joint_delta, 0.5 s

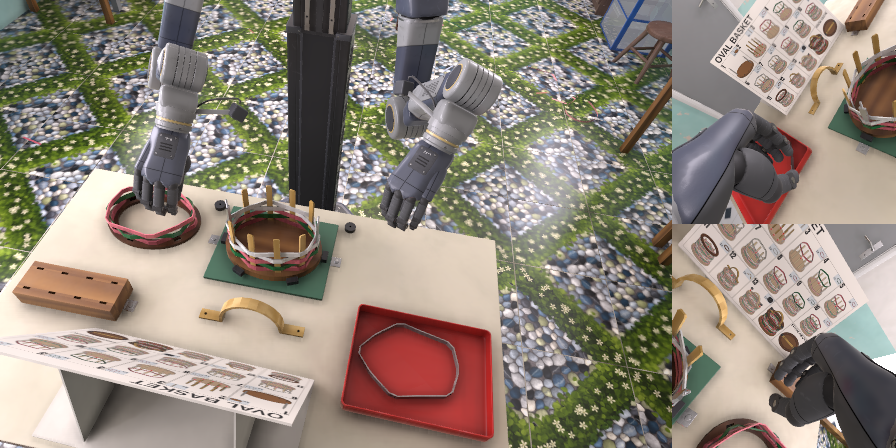R joints 48 21 -70 113 -2 -87 20, 468 -169 175, 4 -17 -98, 100 7 3, 17, tips 15 31 124, 21 63 126, 4 63 126, -13 64 121, -28 65 109. L joints 25 18 -5 115 31 -104 -35, 435 237 218, 0 0 -100, -86 51 0, 18, tips 15 -31 124, 21 -63 125, 4 -63 125, -13 -64 122, -28 -65 110. Torso joints 660. Base. Camera 977 170 813, -63 -5 -77, -16 98 7

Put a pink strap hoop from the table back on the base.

R686464542502535515386499t500500500i500500500m500500500r500500500l500500500 L500500500500499501500499t500500500r500500500l500500500 B500500500
